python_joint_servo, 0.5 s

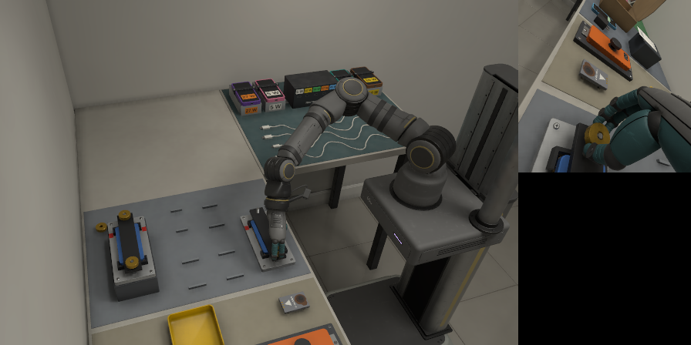R joints 60 73 75 102 -49 42 -44, 502 53 50, -1 0 -100, 40 91 0, 21, tips 14 22 104, 21 55 105, 5 56 105. Torso joints 558. Base. Camera 839 786 988, -27 -72 -64, -95 32 4
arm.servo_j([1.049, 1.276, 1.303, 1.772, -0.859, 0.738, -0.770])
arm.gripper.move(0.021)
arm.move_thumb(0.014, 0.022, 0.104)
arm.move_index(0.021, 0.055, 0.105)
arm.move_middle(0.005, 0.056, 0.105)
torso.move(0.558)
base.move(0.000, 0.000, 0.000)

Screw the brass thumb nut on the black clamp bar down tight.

arm.servo_j([0.540, 0.550, 0.597, 2.082, -0.860, 0.021, 0.382])
arm.gripper.move(0.005)
arm.move_thumb(0.016, 0.054, 0.089)
arm.move_index(0.017, 0.038, 0.099)
arm.move_middle(0.005, 0.038, 0.097)
